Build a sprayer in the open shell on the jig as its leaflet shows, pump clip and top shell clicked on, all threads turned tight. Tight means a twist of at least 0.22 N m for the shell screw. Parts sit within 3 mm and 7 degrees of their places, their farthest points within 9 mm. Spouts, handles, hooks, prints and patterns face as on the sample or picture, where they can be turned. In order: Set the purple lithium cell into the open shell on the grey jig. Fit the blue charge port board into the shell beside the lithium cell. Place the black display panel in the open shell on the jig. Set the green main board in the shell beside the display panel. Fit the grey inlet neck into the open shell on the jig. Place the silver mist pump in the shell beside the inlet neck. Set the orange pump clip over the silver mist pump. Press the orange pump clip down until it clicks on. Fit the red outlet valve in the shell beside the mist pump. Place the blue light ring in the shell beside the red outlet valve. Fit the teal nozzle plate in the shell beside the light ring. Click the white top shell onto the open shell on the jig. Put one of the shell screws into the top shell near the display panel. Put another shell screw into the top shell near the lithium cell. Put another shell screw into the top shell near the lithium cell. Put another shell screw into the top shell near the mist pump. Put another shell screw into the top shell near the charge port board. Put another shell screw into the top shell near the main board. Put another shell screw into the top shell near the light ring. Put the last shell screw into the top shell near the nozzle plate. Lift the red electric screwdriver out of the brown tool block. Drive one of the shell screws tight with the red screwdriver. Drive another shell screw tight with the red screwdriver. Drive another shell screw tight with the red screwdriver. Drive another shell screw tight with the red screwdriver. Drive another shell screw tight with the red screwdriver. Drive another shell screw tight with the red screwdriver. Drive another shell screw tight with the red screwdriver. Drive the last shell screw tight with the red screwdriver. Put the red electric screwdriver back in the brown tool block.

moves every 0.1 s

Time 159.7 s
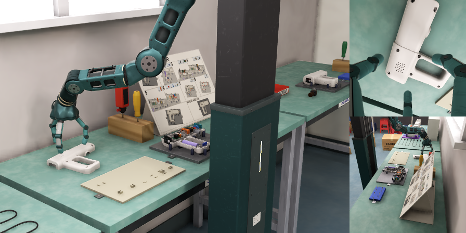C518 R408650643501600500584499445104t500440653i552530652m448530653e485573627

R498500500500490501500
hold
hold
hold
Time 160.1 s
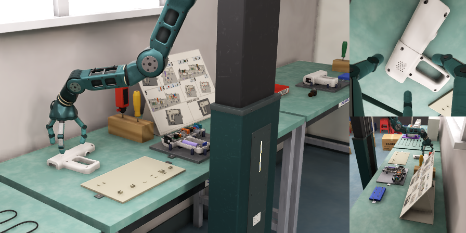C518 R407650643500600500588500453104t500440653i552530652m448530653e486573627

hold
R500509497500499500500
R500518494
R500527494
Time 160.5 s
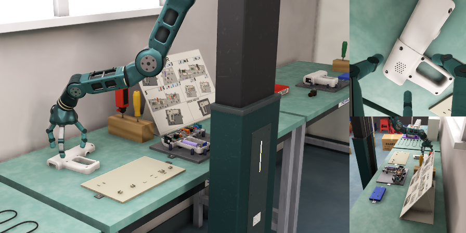C518 R407654641500600500589500454104t500440653i552530652m448530653e485573627

R499529498
R500525500
R499516500500499500500
R500507500
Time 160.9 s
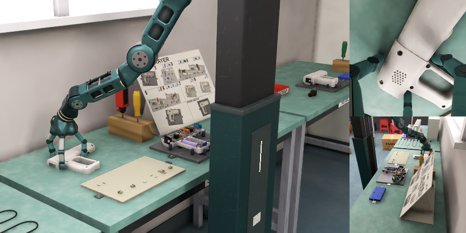C518 R407664641500600500589500455104t500440653i552530652m448530653e478570627

hold
hold
hold
Rt500507500i496498500m503498500
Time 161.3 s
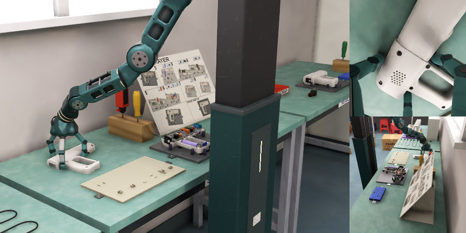C518 R407663641500600500589500455103t500440653i552530652m448530653e478569627

hold
Rt500505500i496497500m503498500
R500500500t500501500i496497500m504498500
Rt500496500i499500500m499500500
Rt500505499i490494499m510494499
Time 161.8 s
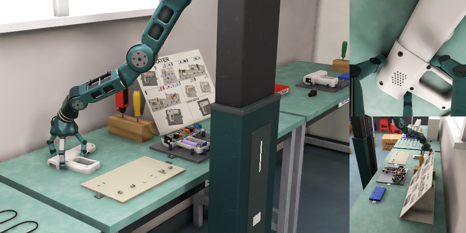C518 R407664641500600500589500455095t500444653i548528652m451528653e478569627

Rt500515499i478487497m521488497
Rt500522497i470483493m530483494
R500496500
R500491500
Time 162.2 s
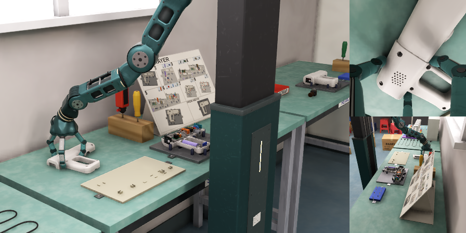C518 R407663641500600500589500455090t500447652i545526652m453527653e479570627

R501486500500508501500
R501486500500522502500
R501485499500537503500
R500483499499547504500
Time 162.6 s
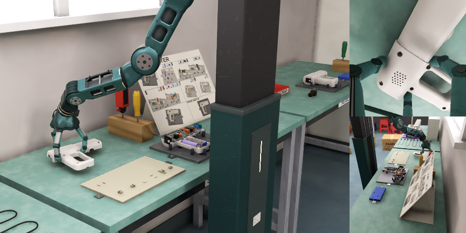C518 R408657641497600500567502426090t500447652i545526652m453527653e481571625

R500481500499552504500
R501481501498555504500
R504481501497555505500
R508482501496556505500
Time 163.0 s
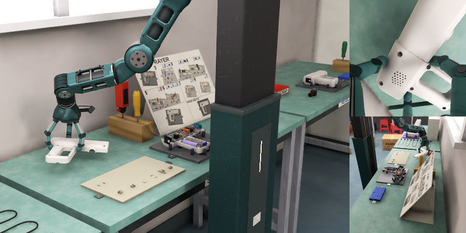C518 R409649642489599502497501400090t500447652i545526652m453527653e476569623

R512483501495555505500
R515485502493555506500
R518488503492554507500
R520491503492554508500
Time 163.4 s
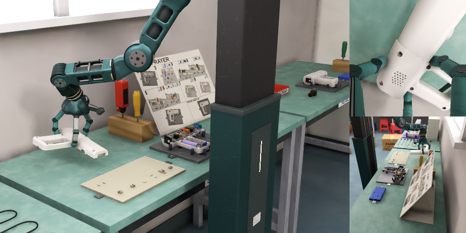C518 R415643643481598503428489431089t500447652i545526652m453527653e476569625

R521492503491553510500
R522494503489551511500
R523495504488551512500
R523496504487551512500
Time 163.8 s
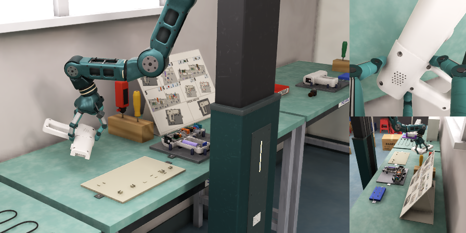C518 R423641644470595507405470499089t500447652i545526652m453527653e487573628

R524497504486551509500
R525498505484552506500
R524499505483552502500
R524499505483551498500
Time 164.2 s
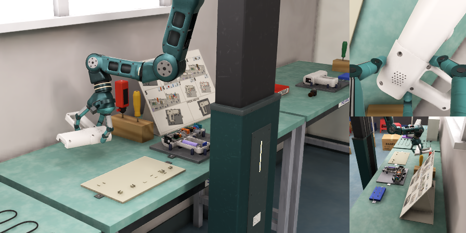C518 R433640646469595509433472569089t500447652i545526652m453527653e500577630

R524499505483550495500
R526500505485550494500
R527500506487552494500
R529500507488553495500
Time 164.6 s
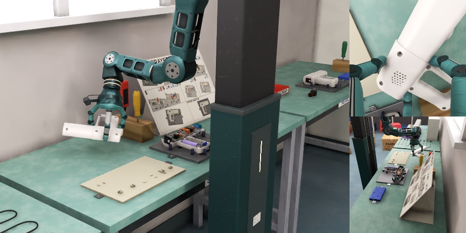C518 R444640649483598506496493600089t500447652i545526652m453527653e508579629

R530500508490553496500
R532500509492553496500
R533500510493554496500i471484493m529485494
R535500512494555496500i471484493m529485494
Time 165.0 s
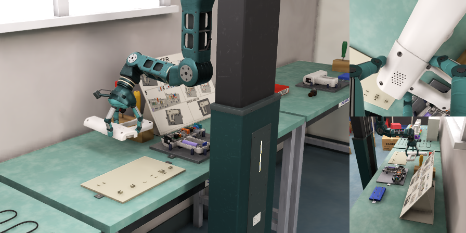C518 R457640653493600503566502575089t500447652i545526652m453527653e520580621

R538500514495555497500i471484493m529485494
R541500516496555497500i471484493m529485494
R544500519497554496500i471484493m529485494
R547500523497553495500i471484493m529485494
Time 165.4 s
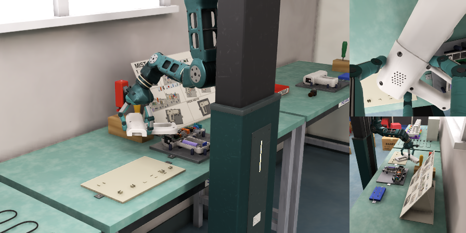C518 R474640660499600499600501507089t500447652i545526652m453527653e529578609

R549501527498549496500i471485493m529485494
R551501529500543499500i471485493m529485494
R551501530502535500500i471485493m529485494
R551502530502527499500i471485493m529485494
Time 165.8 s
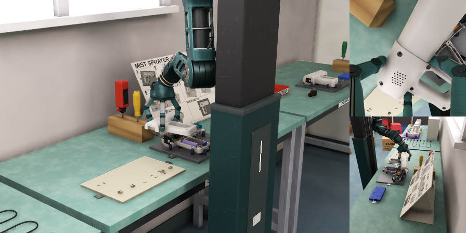C518 R494640673498600499587501450089t500447652i545526652m453527653e524576600

R546508527501518498500i471485493m529485494
R538516522501510498500i471485493m529485494
R525519515501504498500i471485493m529485494
R511517507i471485493m529485494
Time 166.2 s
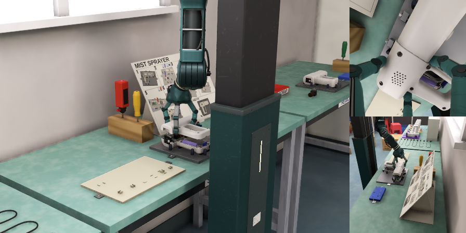C518 R507646681499600500579501439089t500447652i545526652m453527653e517578604

R503511502500500499500i471485493m529485494
R500506499i471485493m529485494
Ri471485493m529486494
Ri471485493m529486494
Ri471485493m529486494
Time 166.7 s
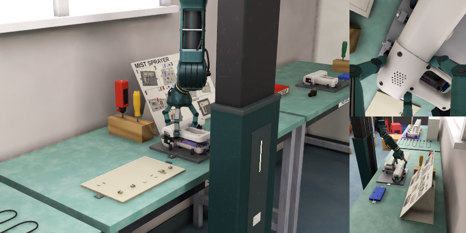C518 R507648681500600500579500439089t500447652i545526652m453527653e517578605

R500499501499500501500i471485493m529486494
R501499503498500503500i471485493m529486494
R502498504496500504500i471485493m529486494
R502497503495500504500i471485493m529486494
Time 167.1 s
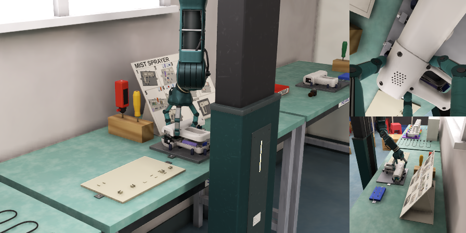C518 R508648682496600497579501439089t500447652i545526652m453527653e517578608

R501497502495500504500i471485493m529486494
Ri471485493m529486494
R500500500i471485493m529486494
R501501499i471485493m529486494
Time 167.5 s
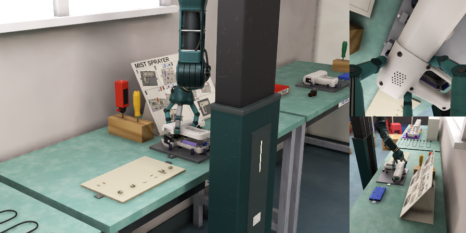C518 R508647682493599492579501439089t500447652i545526652m453527653e517579611

R500501499i471485493m529486494
R499501499i471485493m529486494
R498500499i471485493m529486494
R499500498i471485493m529486494
